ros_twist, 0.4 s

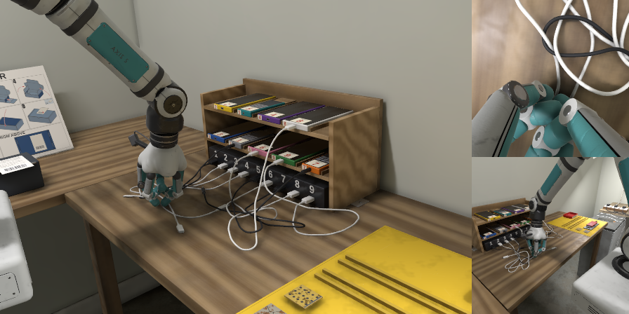R 464 139 15, -11 20 -97, 82 -54 -20, 6, tips 0 -9 146, -21 7 90, 6 8 147, 13 2 114, 8 -7 116. Base. Camera 165 -793 459, 45 83 -34, 86 -50 -7

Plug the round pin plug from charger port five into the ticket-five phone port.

twist: {linear: {x: -0.062, y: -0.028, z: 0.001}, angular: {x: 0.00, y: 0.00, z: 0.00}}
gripper: {position: 0.007}
thumb: {thumb_x: 0.000, thumb_y: 0.000, thumb_z: 0.000}
index: {index_x: 0.000, index_y: 0.000, index_z: 0.000}
middle: {middle_x: 0.000, middle_y: 0.000, middle_z: 0.000}
ring: {ring_x: 0.000, ring_y: 0.000, ring_z: 0.000}
little: {little_x: 0.000, little_y: 0.000, little_z: 0.000}
cmd_vel: {linear: {x: 0.000, y: 0.000}, angular: {z: 0.000}}
